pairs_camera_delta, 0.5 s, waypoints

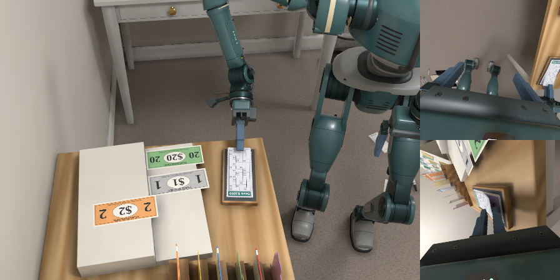R 83 20 1295, -3 98 -19, 1 19 98, 13. L 430 31 1023, 0 66 75, -98 -15 13, 110. Base. Camera 1809, 0 -66 -75

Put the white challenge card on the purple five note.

R: position x=+2 y=-60 z=-2 grip=+37 | base forward=+0 left=+0 turn_left=+0.0
